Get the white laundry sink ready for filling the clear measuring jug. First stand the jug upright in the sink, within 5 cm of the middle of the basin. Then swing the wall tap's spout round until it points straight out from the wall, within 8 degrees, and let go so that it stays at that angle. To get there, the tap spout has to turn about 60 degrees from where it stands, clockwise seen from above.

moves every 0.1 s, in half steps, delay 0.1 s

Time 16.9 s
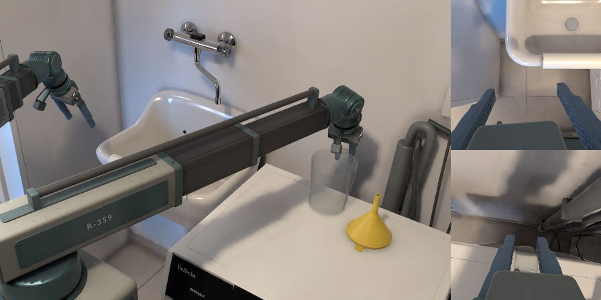C532 R593696552521591537587500451022e561639511 L400696592520591537588500453080e382639544

hold
R500498498 L500498498
hold
hold
hold
R500494498 L500494500
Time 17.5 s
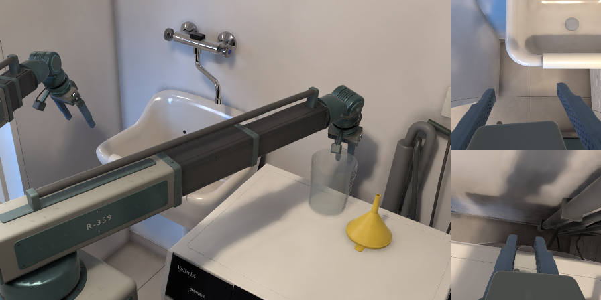C532 R593696552521591537587500451022e561639511 L400696592520591538588500453080e382639544

R500482498e498484498 L500482498e500484500
R498466498e498468500 L500466498e500468500
R497454496e498458502 L497454496e500458500
R498456498e500460502 L498456498e500460502
R500470498498500500500e501472504 L498470498e500472502
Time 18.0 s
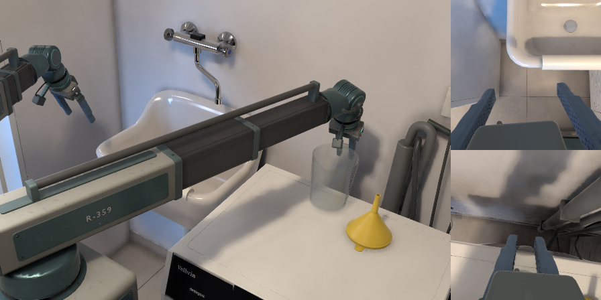C532 R593690552521590537587500451022e561632511 L400690592520591538588500453080e382632544

hold
hold
hold
R498496498
hold
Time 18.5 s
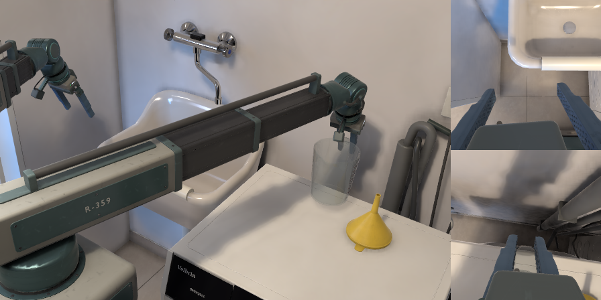C532 R593688552521591537587500451022e561630511 L400688592520591537588500453080e382630544

R486496502
R463496510500496500500
R436496519500494500500
R411496525498492500500
R394496532498490500500
R388496535498488502500
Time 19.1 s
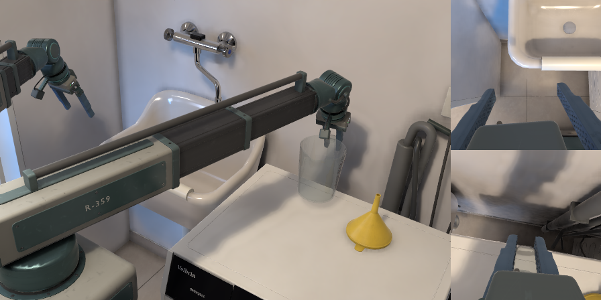C532 R578688557520591538589500455022e545630515 L400687592520591537588500453080e382630544

R391496537500488502500
R391496539500488502500
R391496539500486500500
R393496540498486500500
R394496542498486500500
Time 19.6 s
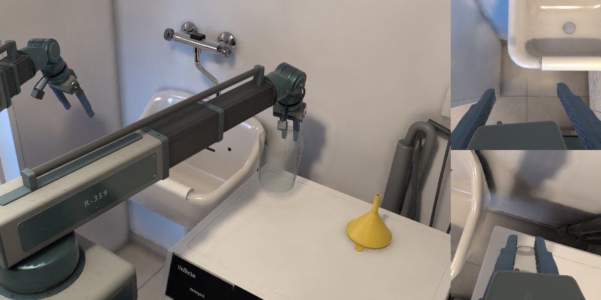C532 R550687567515590540594500465022e522630522 L400688592520591537588500453080e382630544

R396496544498486500500
R398496546500486502500
R398496547500486502500
R397496552498486500500
R399496553498486500500
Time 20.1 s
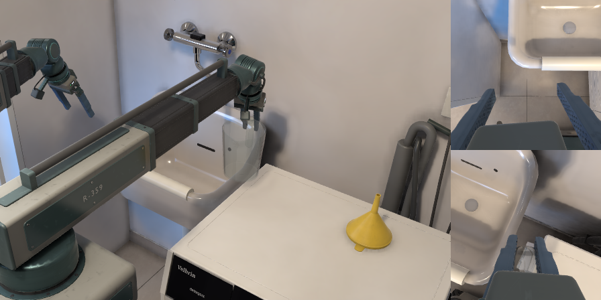C532 R522687580510590541597500477022e502630532 L400688592520591537588500453080e382630544

R400496557498484500500
R403496561500482502500
R407496564500482502500
R410496566500482500500
R412496569498482500500
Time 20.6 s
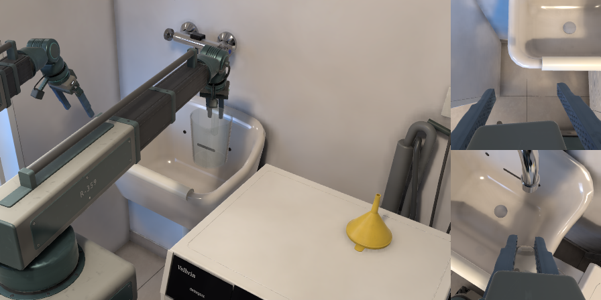C532 R497687597503591542600500492022e484630547 L400688592520591537588500453080e382630544

R415496575498482500500
R422496580500480500500
R425496586500478500500
R434496590500478500500
R443496595500478500500
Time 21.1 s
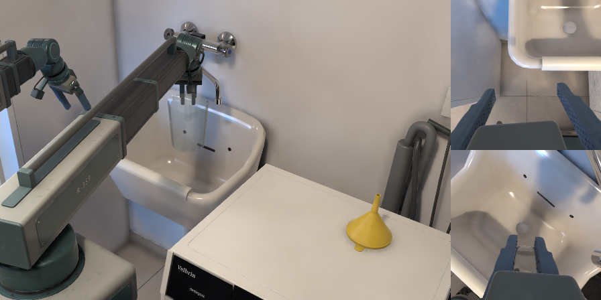C532 R475688618496591542599500510022e472630569 L400688592520591537588500453080e382630544

R452496591500480502500
R467496581500482502500
R476496565500486500500
R487496545500490500500
R494494525500494500500
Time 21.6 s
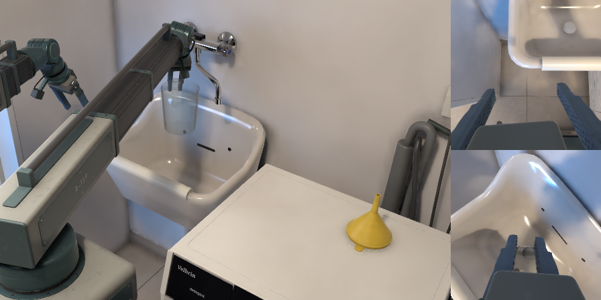C532 R465688641489591541596500527022e468630590 L400688592520591537588500453080e382630544

R499494508
hold
hold
hold
R500498498 L502498498
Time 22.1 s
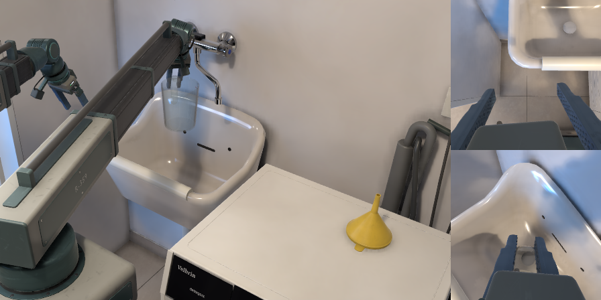C532 R465688642488590541596500528022e468630591 L400688592520591537588500453080e382630544

R500502498 L502504498
R500510498e500516502 L500512498e500516502
R501520496e500524500 L500520498e500524502
R501528496e500532500 L500528498e500532500
R502536498e500538502 L500536498e500538502
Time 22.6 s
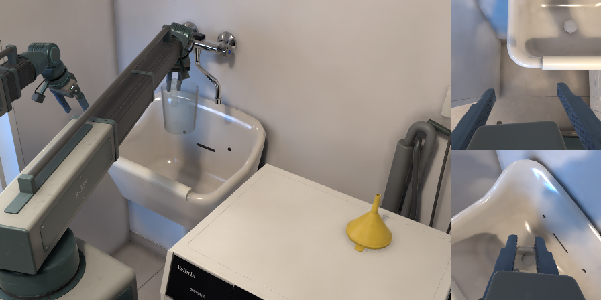C532 R465693642488590541596500528022e468635591 L400693592520591537588500453080e382635544

R500542498e499544504 L500544498e501544504
R500550498e497546507 L500550498e503546506
R499554496e497546509 L501554496e503546508
R502552498e499546506 L501552496e503546506
R502552498502500500500e499546504 L500552498e501546506
